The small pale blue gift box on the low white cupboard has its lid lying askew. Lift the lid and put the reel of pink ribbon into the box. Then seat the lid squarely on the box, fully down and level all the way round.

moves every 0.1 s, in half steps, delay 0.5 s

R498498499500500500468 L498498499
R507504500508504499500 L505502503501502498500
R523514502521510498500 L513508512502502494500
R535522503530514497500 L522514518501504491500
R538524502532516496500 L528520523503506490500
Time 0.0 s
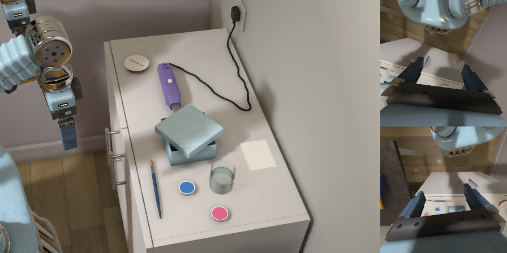C547 R446725451500600500460500592094e382705423 L410725521500600500460500592094e345708543

R539524501535518496500 L536524528504508488500
R540524502535518496500 L541528532503508485500
R540524502532516496500 L543528533504508483500
R540522502532516496500 L543528536504508483500
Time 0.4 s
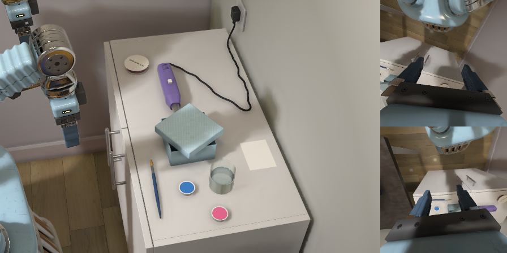C547 R450729452501599513466489593062e382705421 L413727523503600501462501592094e344708544

R540522502535516496500 L544528534504508483500
R540522502535516496500 L543528533504508483500
R540522502532516496500 L543528533504510483500
R540520502532516496500 L544528534503510482500
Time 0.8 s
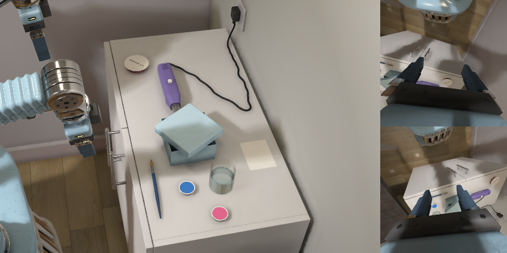C547 R459734452507593536477466591062e381705419 L421734530513599503467502594094e343708545

R540520499533518494500 L544528534503508482500
R540520499533518494500 L543528533504508483500
R542520500534516497500 L543530533504508483500
R542518500534516497500 L543528533504508483500
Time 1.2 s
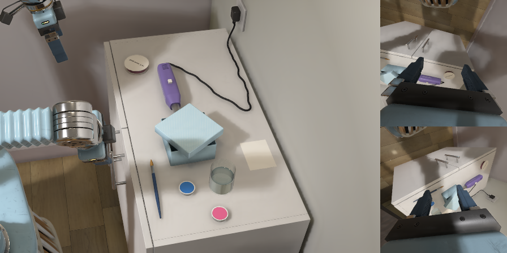C547 R468740453514581557486445582062e381706416 L431740537524597504474502596094e342709547

R541518497532516496500 L543528533504508483500
R541520497533518494500 L543528533503508485500
R541520497535518496500 L544528534503508485500
R540518496534516497500 L543528533503508485500
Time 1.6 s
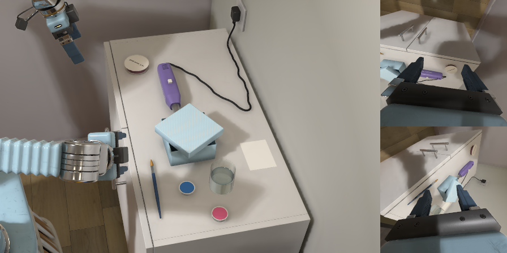C547 R477745453524564573494426567062e383706413 L441747544536593505480502598094e342709548

R542518496532516496500 L543528536504506488500
R543518499532516496500 L543526533503506490500
R545520503534518497500 L543526533501504491500
R546520508534518497500 L540526534502504494500
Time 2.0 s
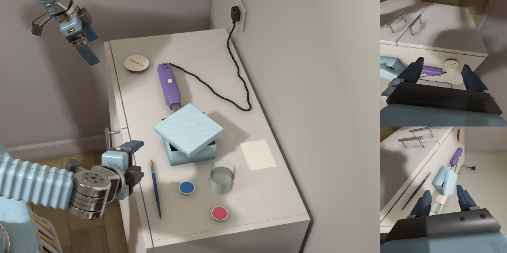C547 R487750453535544582499412548062e387707409 L450754552546589505486502599094e344709548

R546522521532516496500 L535524530502502494500
R550524536530516497500 L530520527502502494500
R544520541522512496500 L523514519
R533514540516508499500 L517510514500500497500
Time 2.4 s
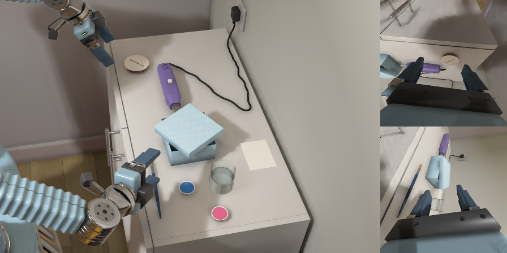C547 R496754453546522586501403525062e396709405 L460760559552585504491501600094e349709548

R517506527508504499500 L510504510500500497500
R505500513
hold
hold
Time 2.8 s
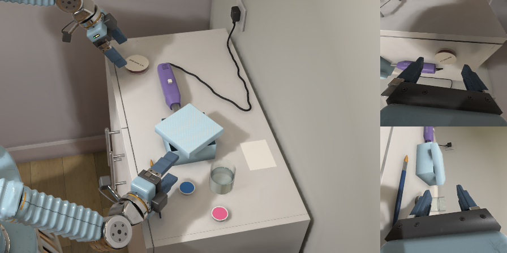C547 R507760459555504583501400504062e408712400 L467765564555583504493500600094e356710549

L498498499
hold
hold
hold
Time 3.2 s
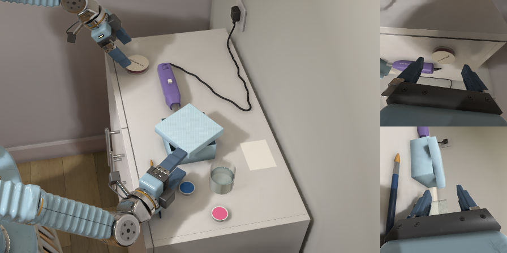C547 R509761463557500582500400500062e412714400 L468766566556583504493500600094e357710549

hold
R498494499 L497496500
R498492499 L497494500
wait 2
R497496500
hold
R499496502501500498497 L498500499
R501500508501496498500 L501510498
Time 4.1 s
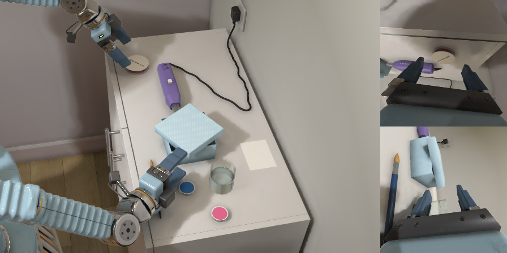C547 R509761463557500582500400500062e412714400 L468766566556583504493500600094e357710549

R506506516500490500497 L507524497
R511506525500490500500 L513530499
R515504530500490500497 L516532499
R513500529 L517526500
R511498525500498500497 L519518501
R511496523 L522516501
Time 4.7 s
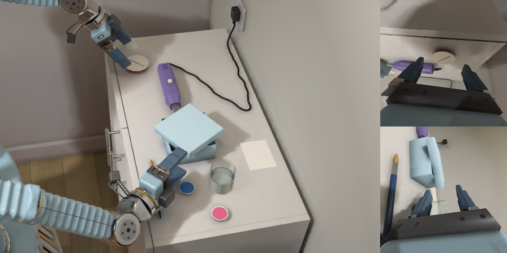C547 R510761464555500583500400500056e414715399 L469768565556583504493500600094e358710549

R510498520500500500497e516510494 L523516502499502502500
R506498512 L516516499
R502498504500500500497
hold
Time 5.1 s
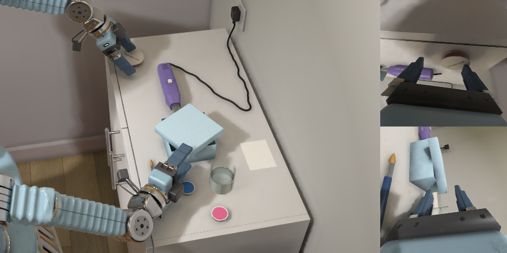C547 R513762470550500586500400500050e420717399 L472773565556582505492499600094e362711549

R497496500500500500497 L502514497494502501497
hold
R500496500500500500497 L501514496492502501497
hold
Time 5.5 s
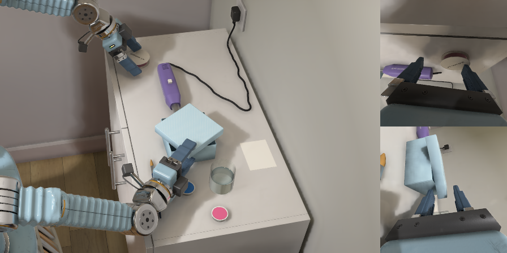C547 R515762473550500586500400500044e422719398 L476774566556582507493497600094e365711549

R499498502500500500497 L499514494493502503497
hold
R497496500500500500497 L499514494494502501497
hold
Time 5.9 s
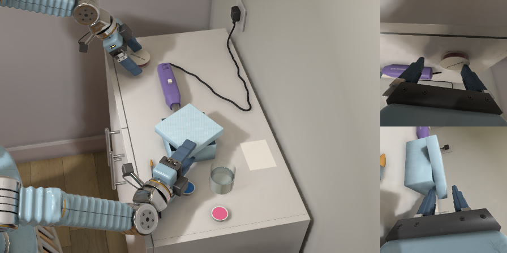C547 R515762473550500586500400500038e422719398 L476774566556582507492497600088e365712549

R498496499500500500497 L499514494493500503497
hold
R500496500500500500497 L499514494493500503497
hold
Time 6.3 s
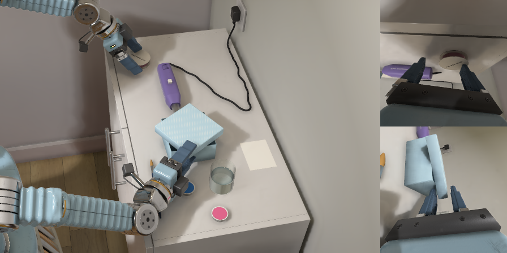C547 R515762473550500586500400500032e422719398 L476774566556582507493497600082e365712549

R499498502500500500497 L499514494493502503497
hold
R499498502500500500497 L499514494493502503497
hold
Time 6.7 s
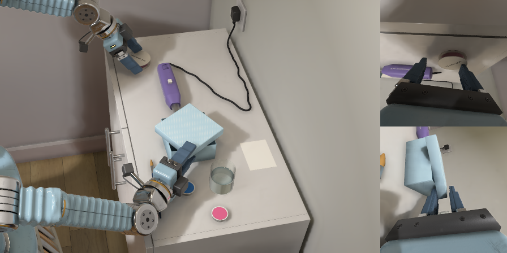C547 R515762473550500586500400500026e422718398 L476774566556582507492497600077e365712549

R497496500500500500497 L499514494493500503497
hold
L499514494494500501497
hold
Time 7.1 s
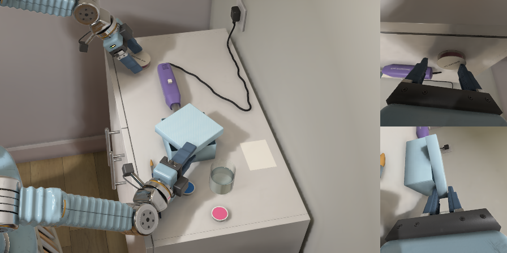C547 R515762473550500586500400500020e422719398 L476774566556582507493497600072e365712549

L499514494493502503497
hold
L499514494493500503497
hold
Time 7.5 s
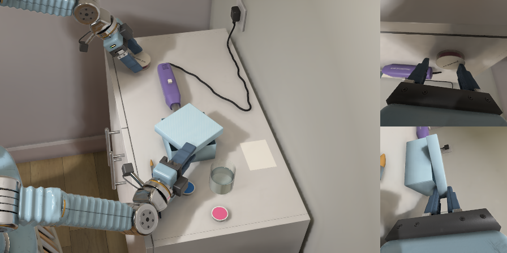C547 R514762473550500586500400500019e422718398 L476774566556582507493497600066e365712549

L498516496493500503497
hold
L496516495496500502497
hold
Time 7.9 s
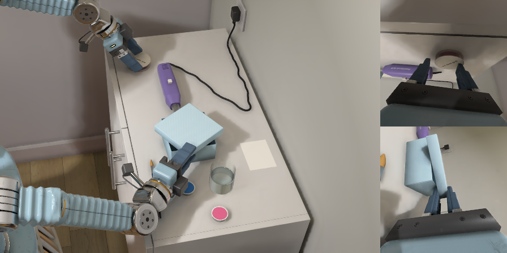C547 R514762473550500586500400500019e422718398 L476774566557582506493497600061e365712549

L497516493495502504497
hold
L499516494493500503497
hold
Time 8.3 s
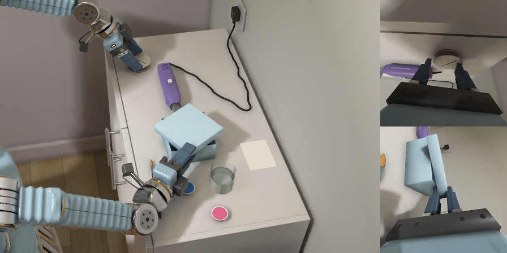C547 R515762473550500586500400500019e422718398 L476774566557582506493498600056e365712549

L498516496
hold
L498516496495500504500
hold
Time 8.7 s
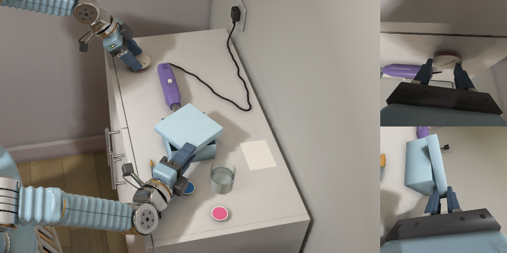C547 R514762473550500586500400500019e422718398 L476773566557582506493497600052e365712549

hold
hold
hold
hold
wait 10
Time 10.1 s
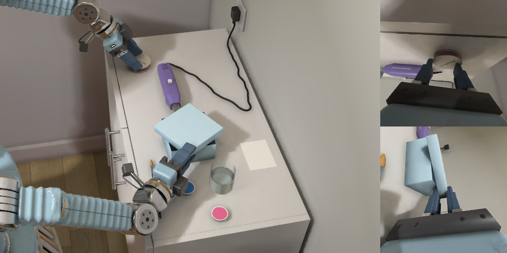C547 R515762473550500586500400500019e422718398 L476773566557582506493498600052e365712549

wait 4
L498502496
L495488497495500504540
L479472495496500502540
L461460496498500499537
L455466497
L465480497
R500498500 L480490498
hold
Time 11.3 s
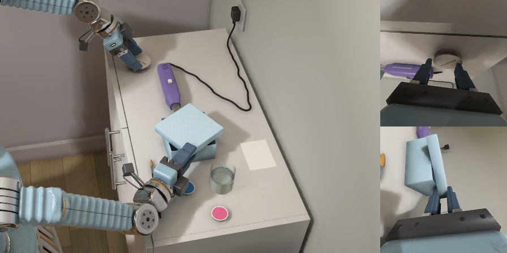C547 R515762473550500587500400500019e422718399 L475771566556583505493499600071e364711549

L497498500
hold
hold
hold
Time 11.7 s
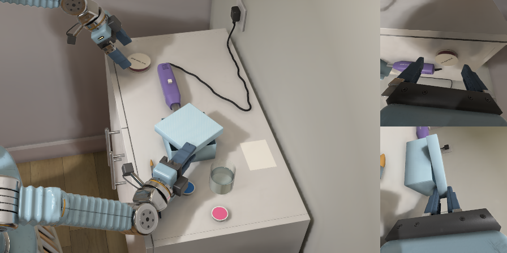C547 R515762473550500586500400500019e422718399 L468767565556583504493500600093e356710549

hold
L507510505
L515522510
L521528515
L523528512
L521524508
L521520505
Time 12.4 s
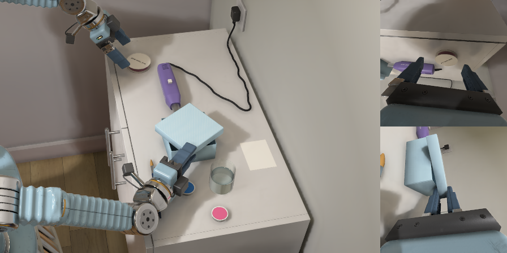C547 R515762473550500587500400500019e422718399 L468767565556583504493500600093e357710549

L522510501498500499500
L522504501
L512500501500500500500
hold
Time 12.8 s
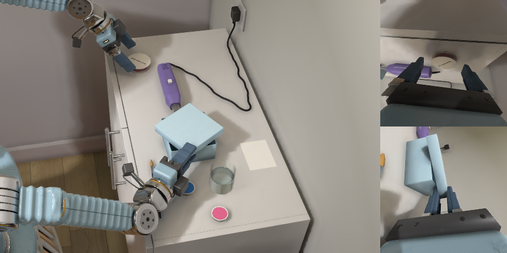C547 R515762473550500586500400500019e422718399 L473773568556583504493500600093e363711550

hold
L498498499500500500497
L500498500500500500496
hold
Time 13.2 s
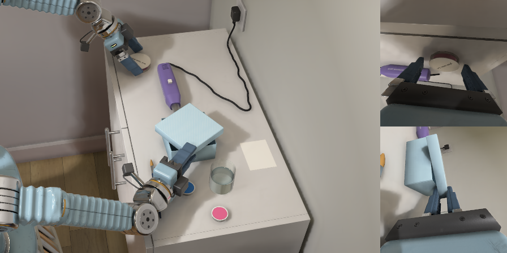C547 R515762473550500586500400500019e422718399 L478776568556583504493500600093e367713550

L497496500500500500497
hold
L497496500500500500497
hold
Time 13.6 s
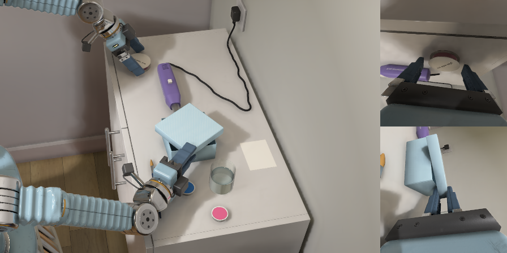C547 R515762473550500586500400500019e422718399 L478776568556583504493500600089e368713550

L498498499500500500497
hold
L500498500500500500497
hold
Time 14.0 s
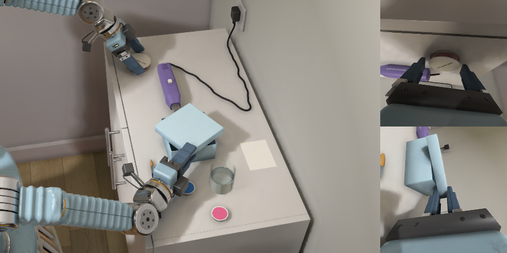C547 R515762473550500586500400500019e422718399 L478776568556583504493500600083e368713550

L497496500500500500497
L497496500
L497498500500500500497
hold
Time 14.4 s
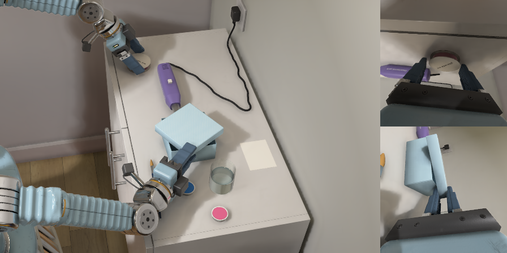C547 R515762473550500586500400500019e422718399 L478776568556583504493500600077e368713550

L497498500500500500497
hold
hold
hold
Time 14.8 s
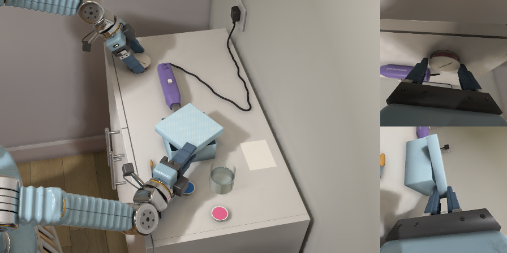C547 R515762473550500586500400500019e422718399 L478776568555583504493500600071e368713550

hold
R497480500 L496476499
R497462498501502498500 L493452500
R491452481501508498500 L490432493500502497500
R485454462500516500500 L494426481500506497500
R475466438500524500500 L511440451500518500500
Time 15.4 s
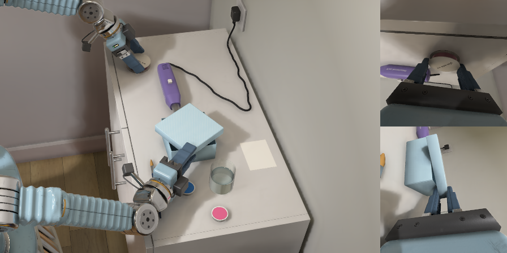C547 R515762473550500586500400500019e422718398 L478776568555583504493500600070e368713550

R469482419500532500500 L528460424500530500500
R468490413500534500500 L538476409500538500500
R468490411501534498500 L540480406500538500500e547510482
R467492412501534498500 L540484406500538500500
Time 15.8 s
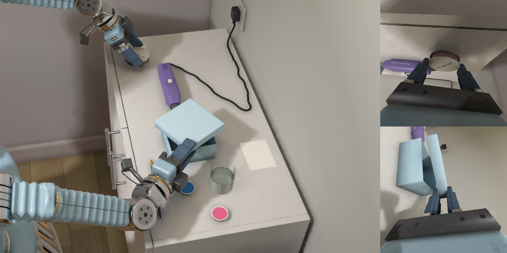C547 R514755470554499584500400499019e414714400 L476766567556583503494500600070e365712549

R466492414500534500500 L540484403500538500500
R471492427500530500500 L540486403498536499500
R479494443500522500500 L542488400500534497500
R488496469500512500500 L547492401500526497500
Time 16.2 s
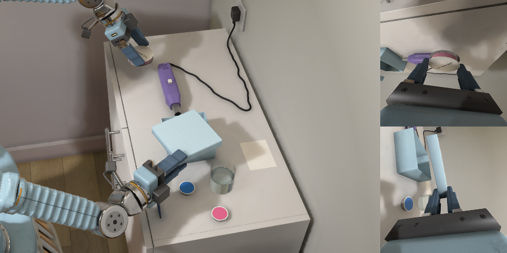C547 R508752454571500570500400500019e397709405 L482758551555583491516500599070e372713547

L549496400498518499500
R498496499 L553502402497508498500
L554504404498502496500
L554504408
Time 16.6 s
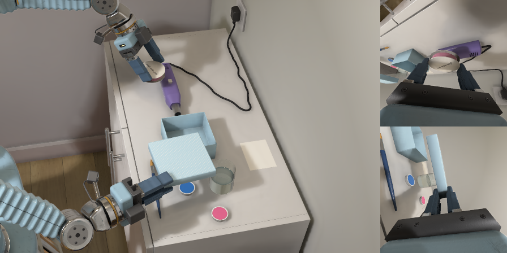C547 R502751437585499552500400499019e384707410 L491756531550583476542500591070e384717542

L551506411498500496500
L544504425
L531502443
L517500470
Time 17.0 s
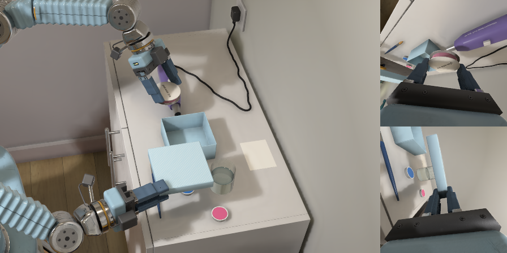C547 R501751434587500549500400500019e383707411 L503756510548582470552501586070e397723533

hold
hold
hold
hold
